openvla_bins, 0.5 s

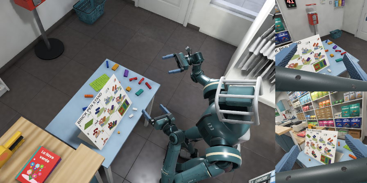R 185 -166 1372, -97 23 -12, -26 -80 54, 110. L 82 96 1186, -52 -61 60, 82 -18 54, 110. Base. Camera 1447, 5 -54 -84

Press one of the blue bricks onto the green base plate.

128 128 128 128 128 128 255 128 128 128 128 128 128 255 112 76 146
